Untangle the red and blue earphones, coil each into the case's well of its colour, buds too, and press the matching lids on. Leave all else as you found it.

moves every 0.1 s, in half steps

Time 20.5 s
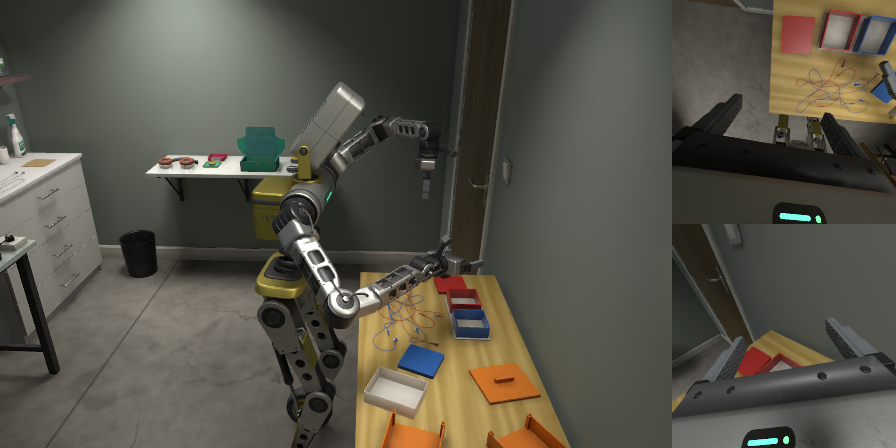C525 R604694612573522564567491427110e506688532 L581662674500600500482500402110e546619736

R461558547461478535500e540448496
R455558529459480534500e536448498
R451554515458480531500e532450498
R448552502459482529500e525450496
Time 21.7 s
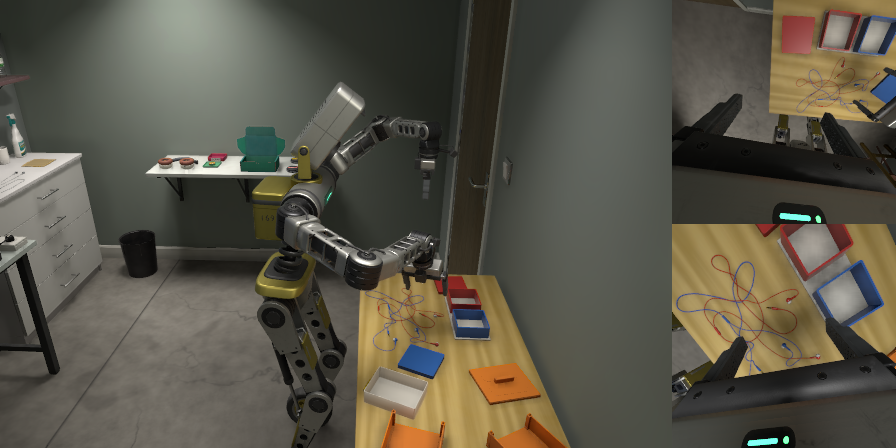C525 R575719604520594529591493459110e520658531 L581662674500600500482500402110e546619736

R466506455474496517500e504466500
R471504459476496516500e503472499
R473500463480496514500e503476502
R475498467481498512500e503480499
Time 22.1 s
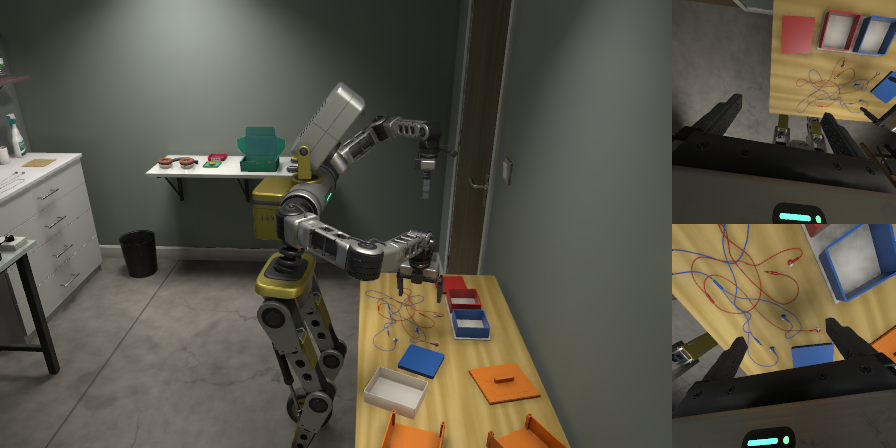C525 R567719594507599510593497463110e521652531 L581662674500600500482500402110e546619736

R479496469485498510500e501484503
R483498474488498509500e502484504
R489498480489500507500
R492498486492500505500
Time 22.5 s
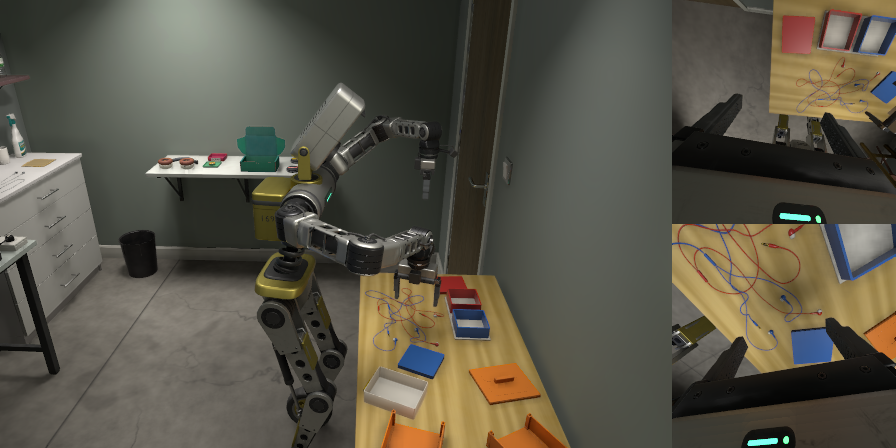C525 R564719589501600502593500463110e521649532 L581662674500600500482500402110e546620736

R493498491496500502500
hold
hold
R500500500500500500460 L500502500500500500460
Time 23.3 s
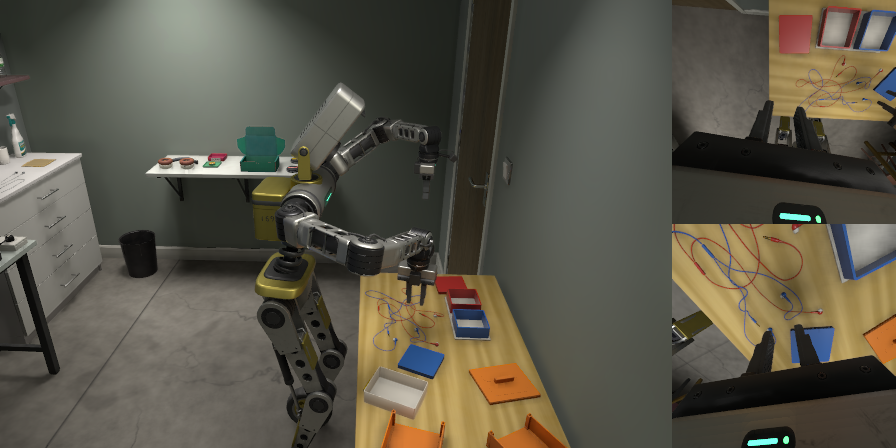C525 R564720588500600500595500469030e521649532 L581667673500600499476499403016e547621736

R502522508500480500500 L499566486498522499500
R505528508500476500500 L501582479497526498500e513526501
R507530509500474500500 L500594477495530497500
R506530510500474500500 L500598477495534497500
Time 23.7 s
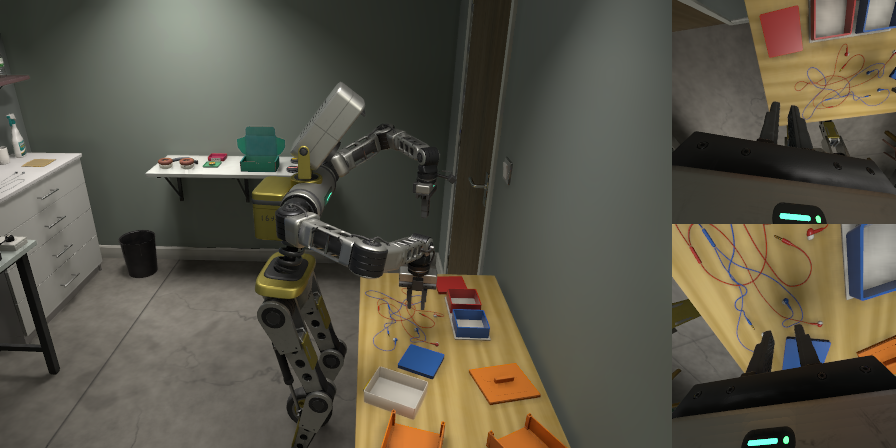C525 R564725590500600500599500484030e523652534 L581682669501600497460498409013e550628736

R504530509500472500500 L500602477497534498500
R505530508500472500500 L499604474497534498500e522540487
R507528509500474500500 L499604474495534497500e520542486
R504528509500474500500 L498600476495534497500e519544483
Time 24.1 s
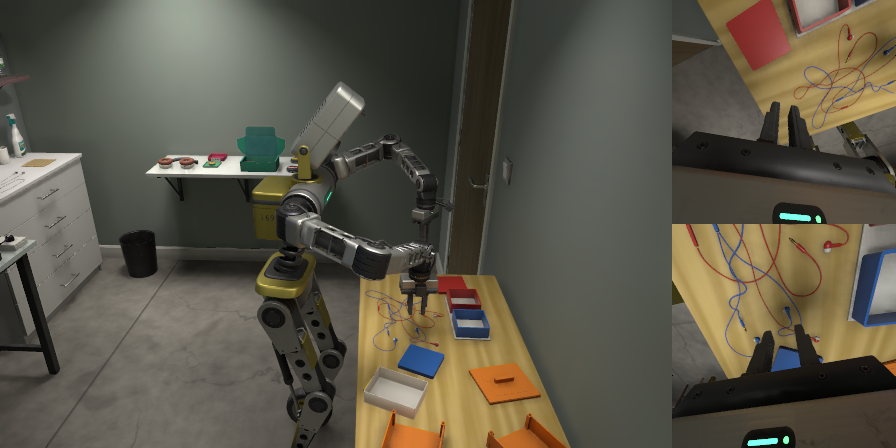C525 R566732592499600500600500504030e525655536 L581705664502600494437496422013e555637733

R504530509500474500500 L499596478497532498500e518544481
R507528509501476498500 L501586479497530498500e516540481
R505524508500480500500 L500570484497524498500e512534484
R503518506500484500500 L498554487497518498500
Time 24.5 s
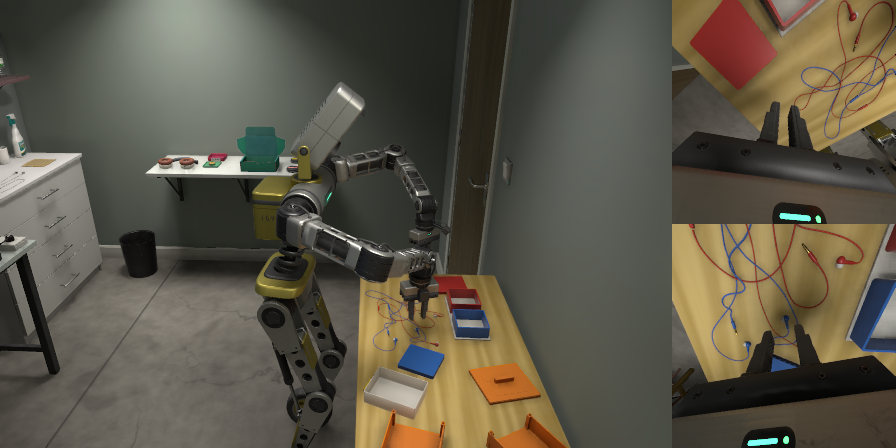C525 R567738594499600500597501524030e527658539 L581725659501600491421495439013e558646729

R501512505500488500500 L499536490498512499500
R502508501498492499500 L500522496498506499500
R500504500 L501510498
L500504500500500500500
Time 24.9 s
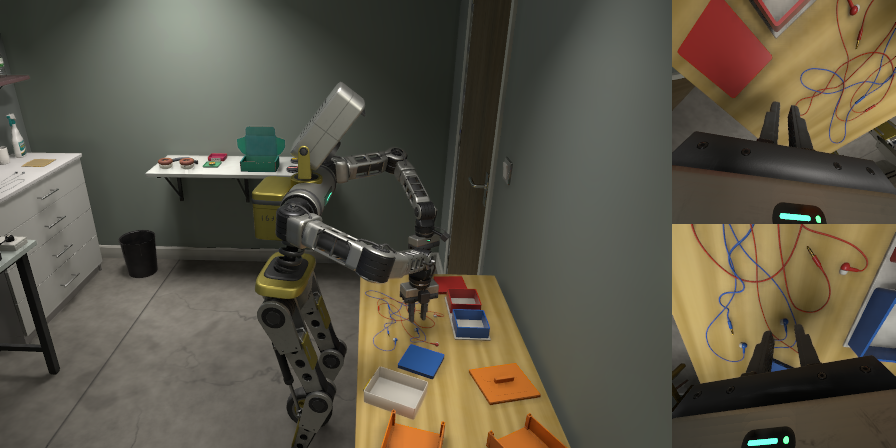C525 R567740594500600499596500528030e528659540 L581730658501599490418495443013e559649728

hold
hold
R500514500502500501497
R500530500
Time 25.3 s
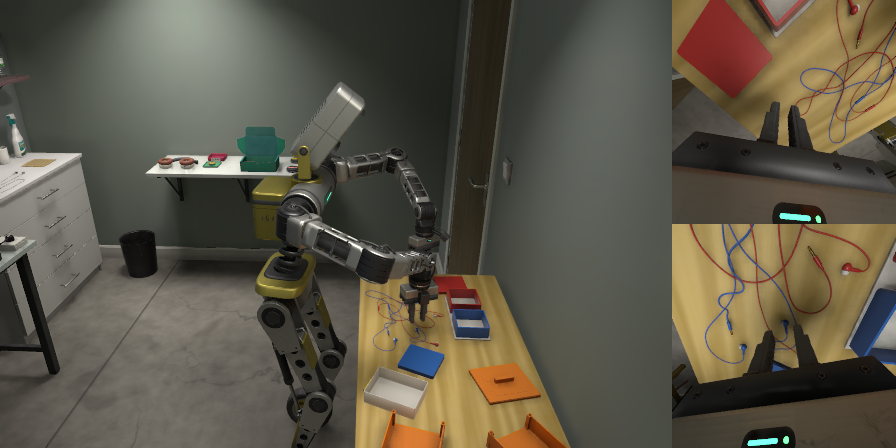C525 R567742594499600500596501528027e528659540 L581730658501599490418495443013e559649727

R500542500
R500544500e504518509
R500536500e506512510
R500520500
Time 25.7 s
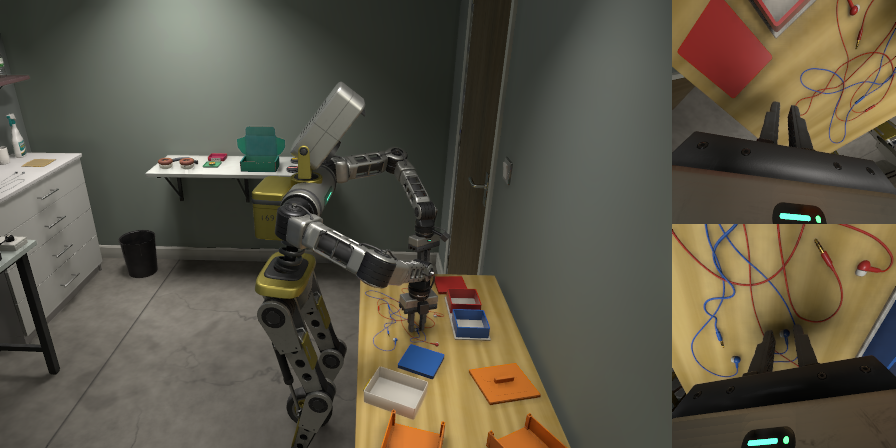C525 R567750594499600500596501528027e529663542 L581730658501599490418495443013e559649727

R500508500 L500500500
hold
hold
R500500500498500499483
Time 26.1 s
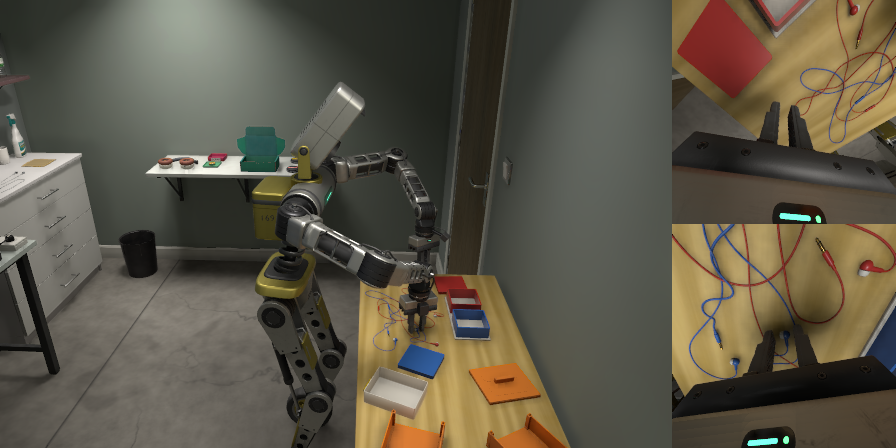C525 R567751594500600500596500528027e529664542 L581730658501599490418495443013e559649727

hold
hold
hold
R500498500
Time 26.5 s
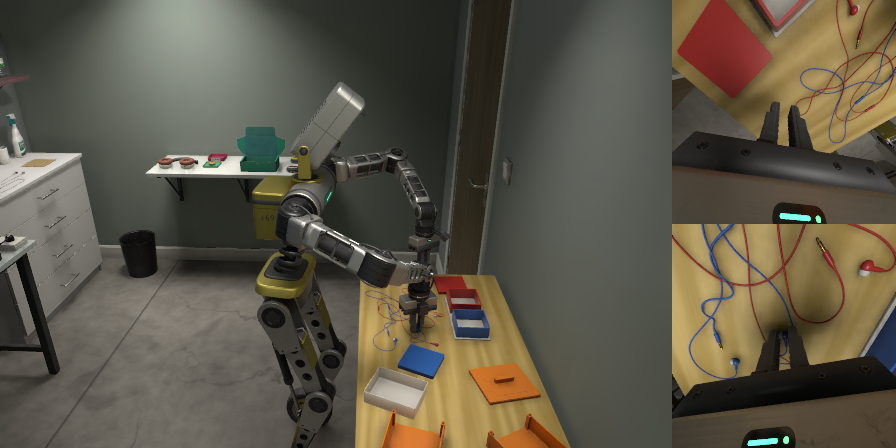C525 R567751594500600499596500528013e529664542 L581730658501599490418495443013e559649727

R500490500500500500496
R500482500
R497470498502504501500
R493460496502508501500
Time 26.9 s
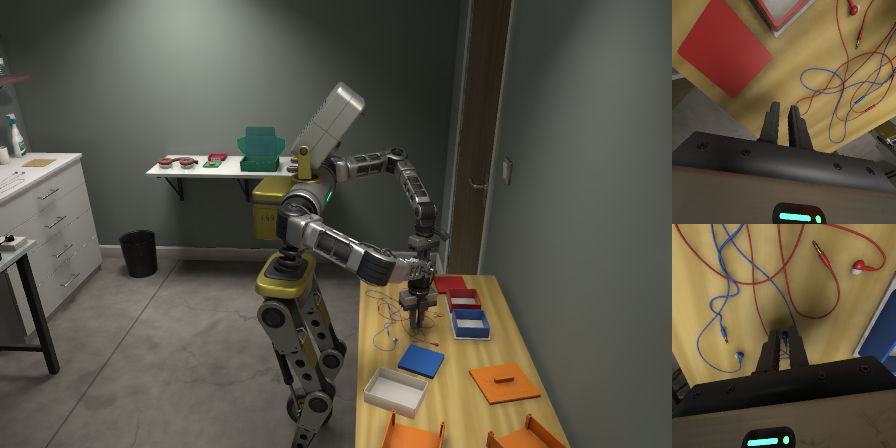C525 R566746594500600500596500527013e528662541 L581730658501599490418495443013e559649727

R485460494500514500500
R477468491500520500500
R470482487500528500500
R467494485500534500500 L500500500500502500500
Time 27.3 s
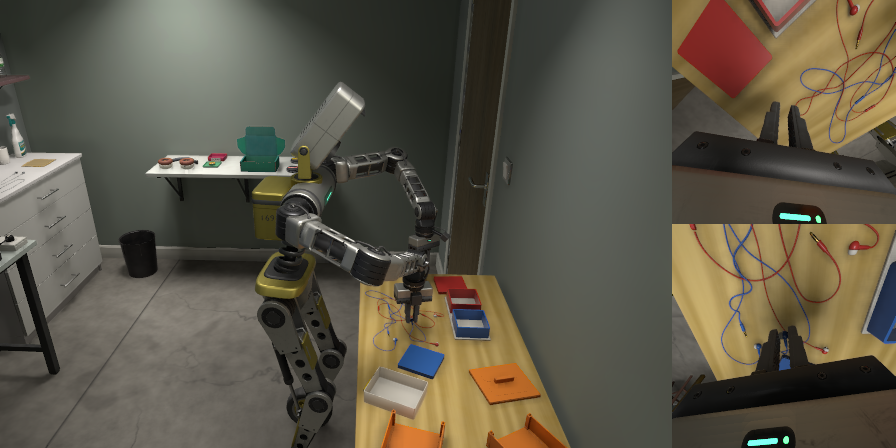C525 R561740592500600500600500509013e525659536 L581730658501599490418495443013e559649727

R462500485500534500500 L498500499500504500500
R462504485500532500500 L499502497500506500500
R469516486499528502500 L500504493498510499500
R477528489499524502500 L499506490498516499500
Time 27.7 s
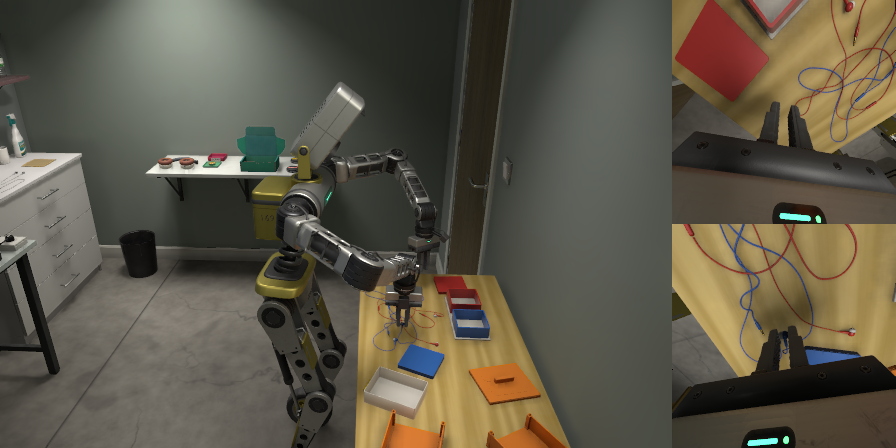C525 R555741589500600500599500489013e520660531 L581730657501599489415495447013e559649727

R482536494500516500500e495512497 L499506486498524499500
R489540496500510500500 L498508483496530500500
R495532497500506500500 L498510483496534500500
R498520499500502500517 L498512483497536498500
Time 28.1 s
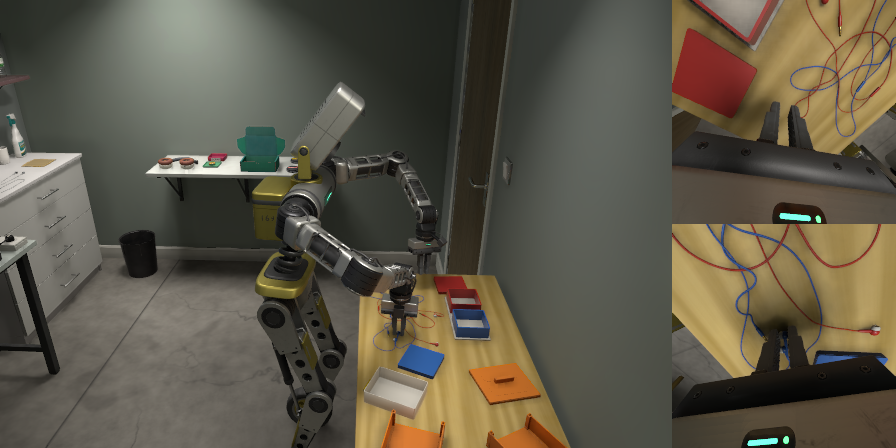C525 R552749588500600500598500479016e519663531 L580732653499599487405494469013e560651725

R500510500 L498512480497536498500
R500502500 L498512480497538498500e508506479
R500488500 L498512480497538498500e508506479
R499476502501502498500 L498512480497536498500e507508481
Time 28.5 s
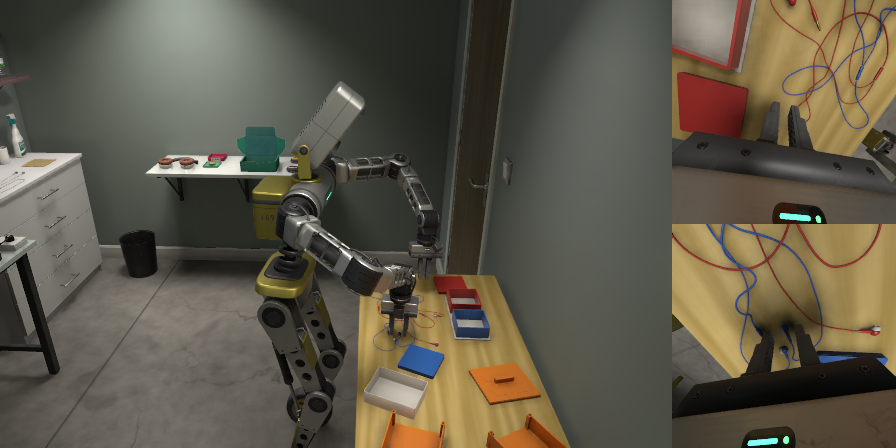C525 R552749588500600500598500479030e519663532 L580735649496599485400495497013e562653721

R500466507503504499500 L498512480496536500500
R504460514505510499500 L498508480496538500500
R506468525508516498500 L495512481497538498500
R509476536510522494500 L498512480497536498500
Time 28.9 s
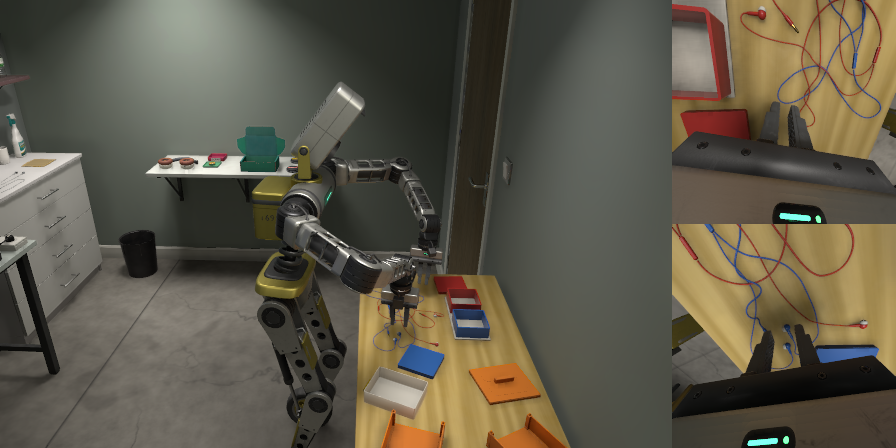C525 R553741592502600504595499470030e518660530 L579737645492598484403497525013e563656718

R511488544513528494500 L498510480497536498500
R512498547516532493500 L497510482497536498500
R511502548516532493500 L498510483497534498500
R511502548516530493500 L498510483496532500500e504506481
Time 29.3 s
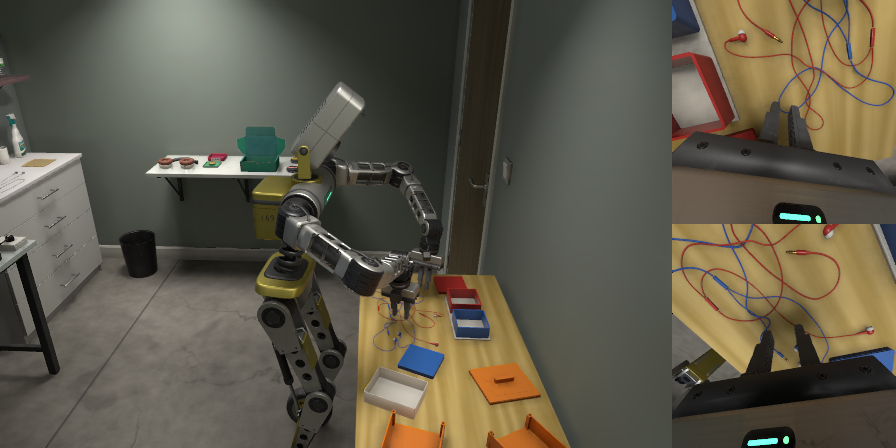C525 R555740602510599514586499449030e520663532 L579739641489598484413498550013e563659714

R511500544514528492500 L498508487496526500500
R511500537511524493500e508510510 L499506490497520498500
R506500525509518496500 L500504493498514499500
R504500516505510499500 L500502496500508500500
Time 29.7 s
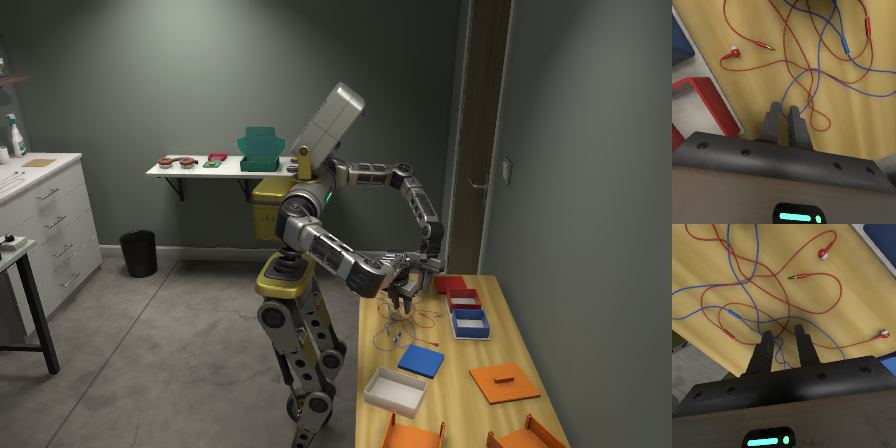C525 R557740609516597519577500436030e522666534 L579741639487598484421500561013e564660711

R503500506503504499500 L499502497
hold
L500500500
hold
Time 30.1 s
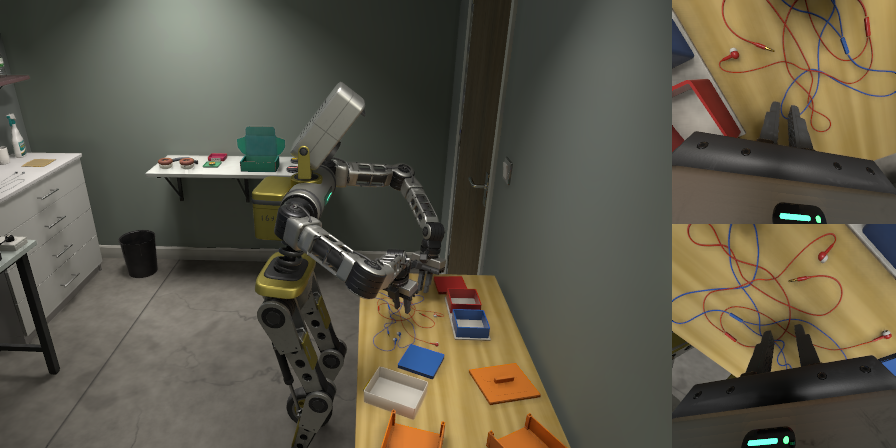C525 R557740609517597520576500435030e522667535 L578741638487598484421500562013e564660711

R498504499500500500496 L500502500
R498516499 L502514501
R498528499 L502528501
R497538501 L500538500
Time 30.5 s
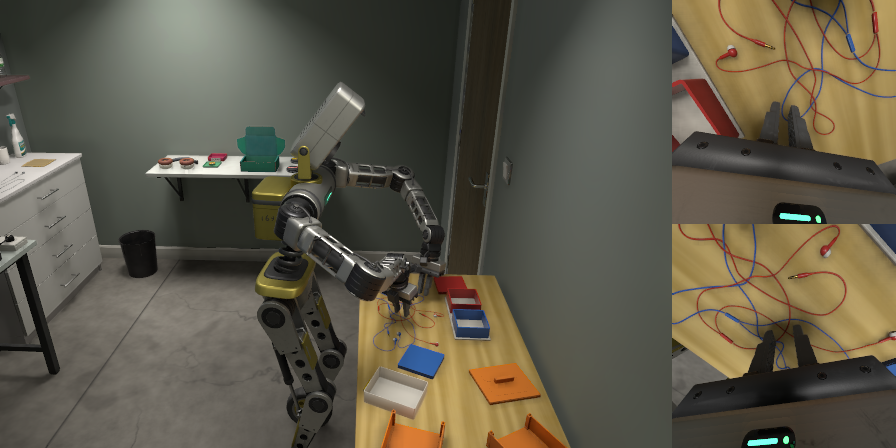C525 R557745609517597520576500435026e522668535 L579745638487598484421500562013e564662710

R499540502 L500542500
R500532500 L500532500
R500518500 L500518500
R498508499 L500508500
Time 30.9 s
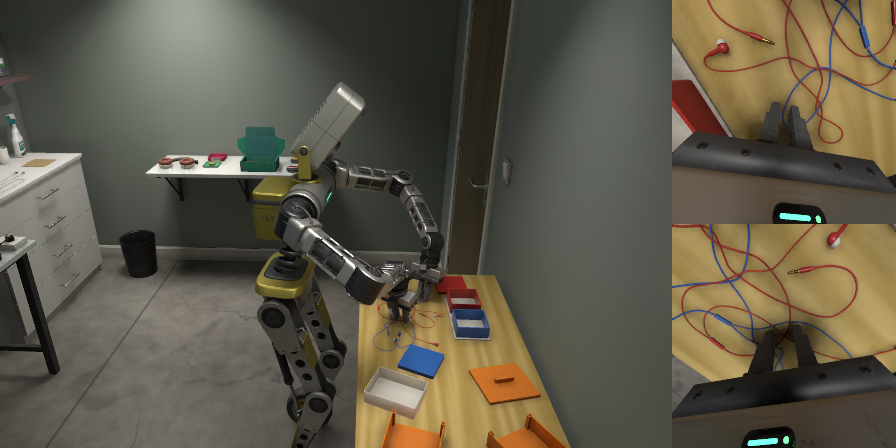C525 R557751609517597520576500435026e521672536 L579751638487598484421500562013e563666709

hold
hold
R500502500500500500474 L500502500500500500487
hold
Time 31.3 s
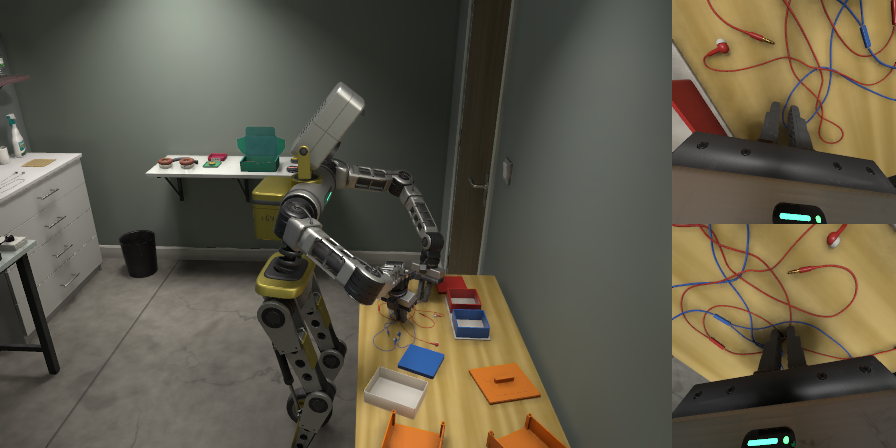C525 R557751609517597520576500435000e521672536 L579751638487598484421500562013e563666709

hold
hold
hold
hold
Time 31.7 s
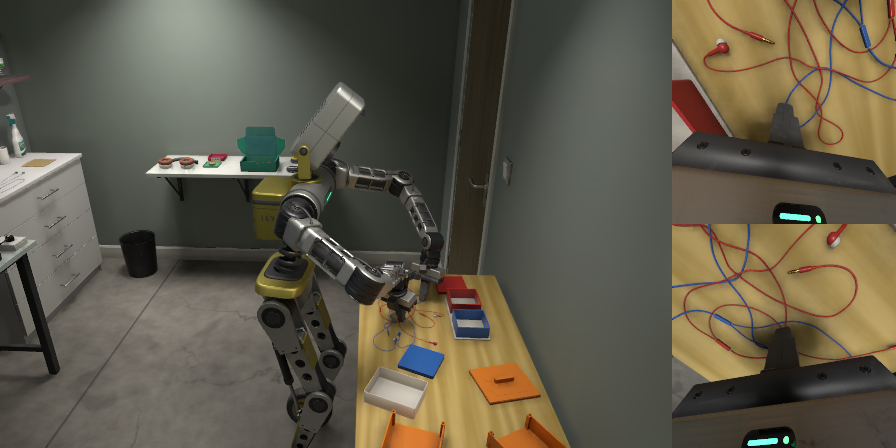C525 R557751609517597520576500435000e521672536 L579751638487598484421500562000e563666709

hold
hold
R500498500 L499492502
R500492500 L501480503
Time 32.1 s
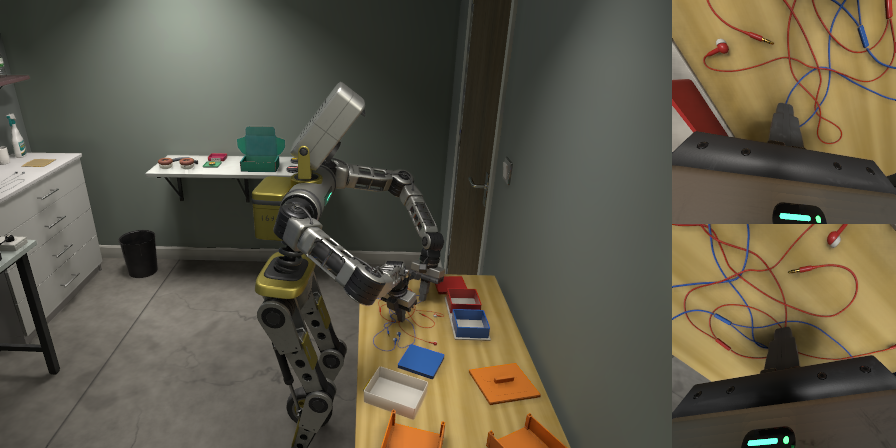C525 R557750609517597520576500435000e521672536 L579750639487598484421500562000e563666709

R500486500506500501500 L501458505496496500500e502474517
R499480497512498503500 L500440507491494499500e499462534
R499478495519498504500 L502424508488490497500
R499480495525498505500 L500414507485484498500
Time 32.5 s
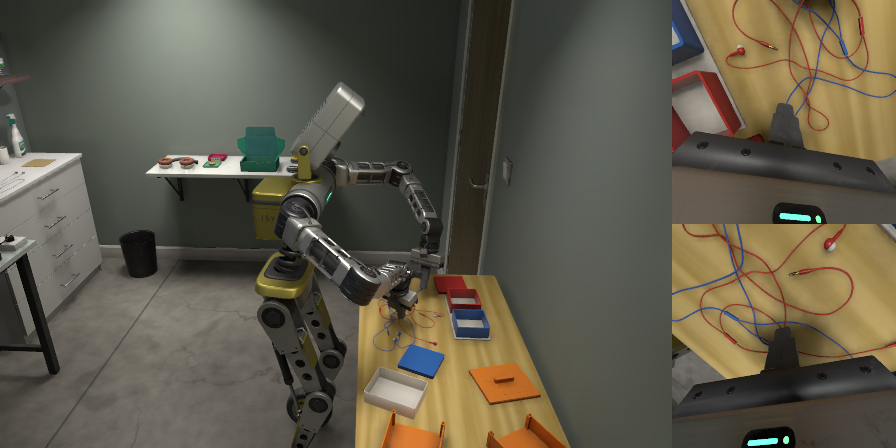C525 R557747609515595528577507436000e518670533 L579738640489597478419504558000e563659716

R498480492531498507500 L500408507482482499500
R498482492532496505500 L500410507479482499500
R500484493529496506500e476500486 L500410507479482499500e477466554
R499486495525498505500e475496483 L499412506480482498500e476466549
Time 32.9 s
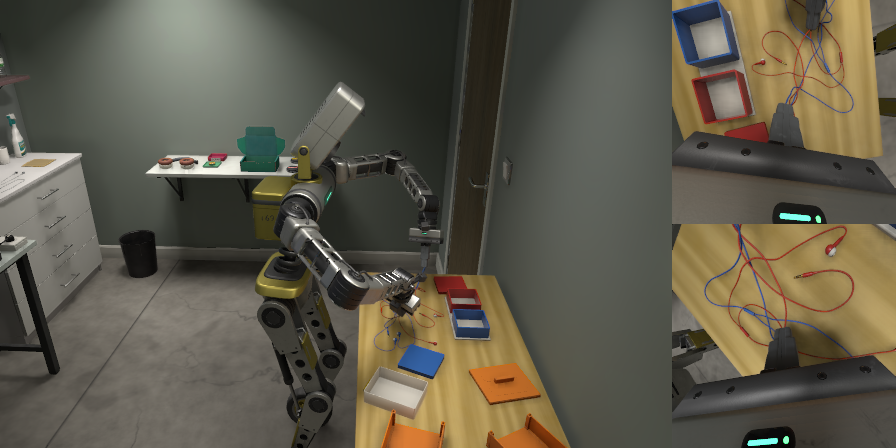C525 R556742607509586551577526442000e510669527 L579716642495592461411514543000e559651728

R501488494518500501500 L500418504482484499500e475472546
R500492496511500502500 L500432504484486500500
L501450503488490500500
R498500499502498501500 L501470503494494499500
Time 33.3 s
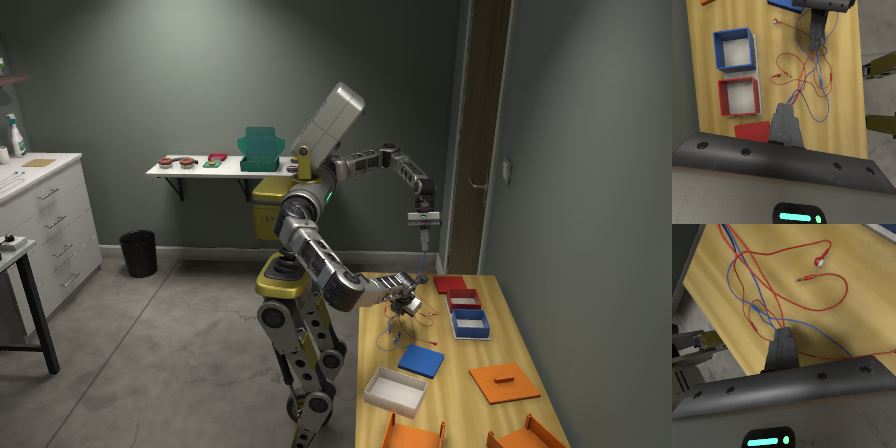C525 R556741606508582557577531444000e508669525 L579702643500587451407518533000e554647736

hold
L500498500
L500500500499500502500
hold
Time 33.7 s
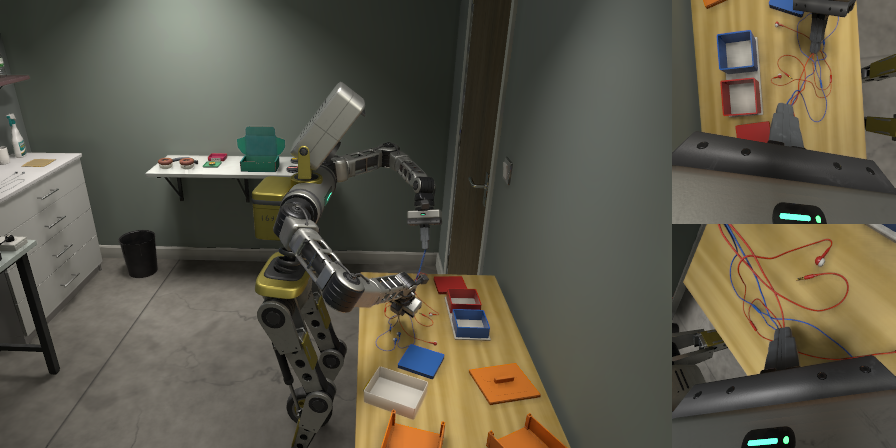C525 R556741606508582557577531445000e507669525 L579701643500587451407519532000e554646737

hold
hold
hold
hold
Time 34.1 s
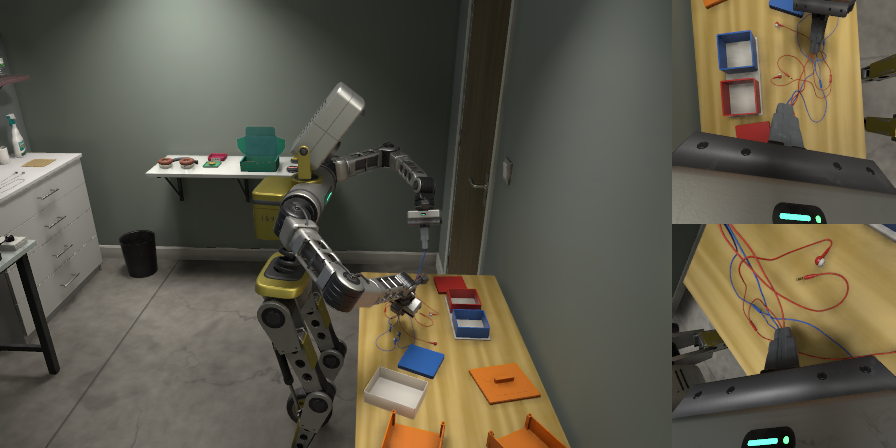C525 R556741606508582557577531445000e507669525 L579701643500587451407519532000e554646737

hold
hold
hold
hold
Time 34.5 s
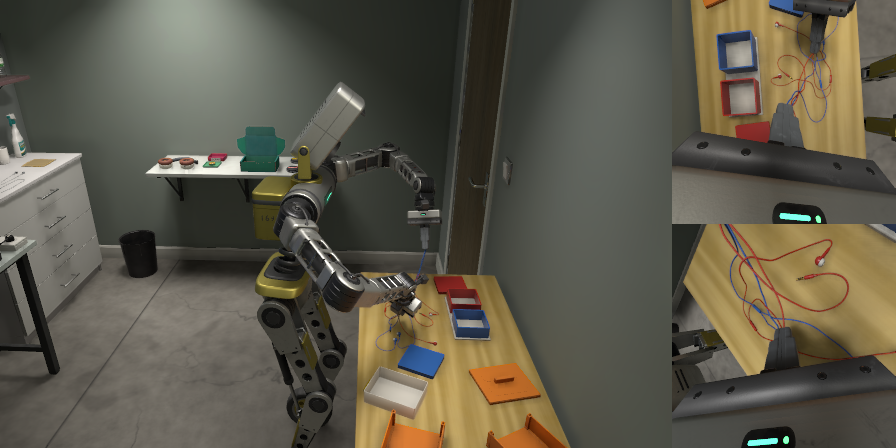C525 R556741606508582557577531445000e507669525 L579702643500587451407518532000e554646737

hold
hold
L500492500498498499500
L499478502496496500500
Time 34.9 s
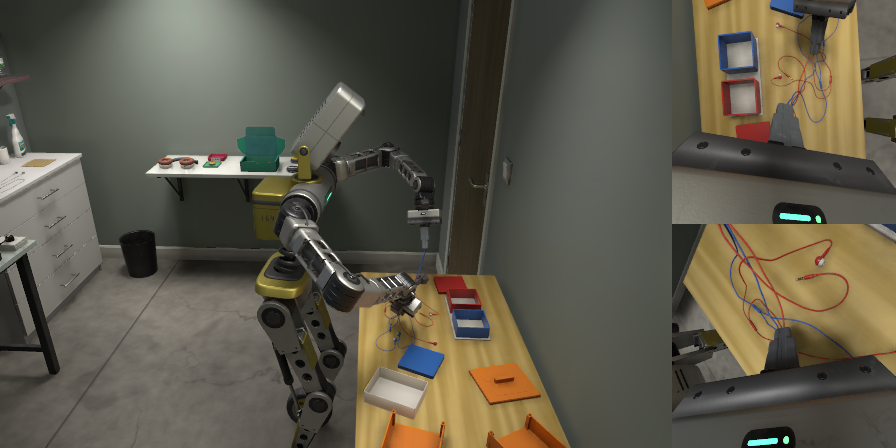C525 R556741606508582557577531445000e507669525 L579700643501587450407519531000e553646738

L501458503491492499500
L500438504487486499500
L500416504482482499500e473478533
L499400506478480498500e468474535
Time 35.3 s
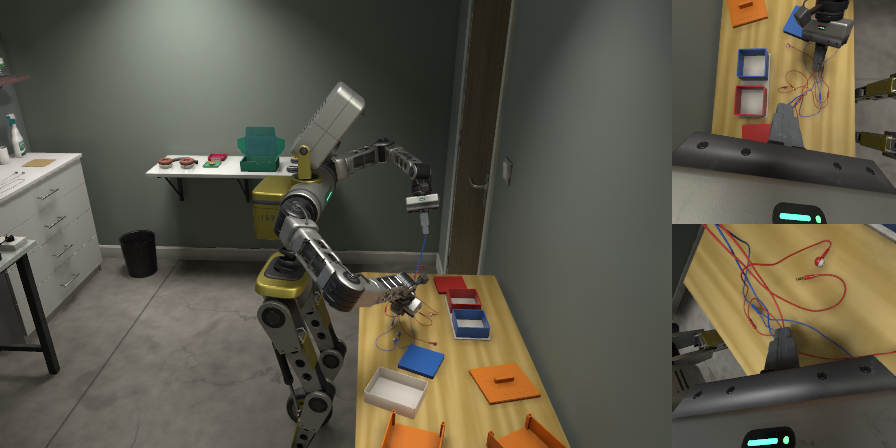C525 R556741606508582557577531445000e507669525 L579685644508580441404523518000e549643743

L500392507476478497500e465474535
L500388507476476497500
L500386507474476496500
L499388509474476496500
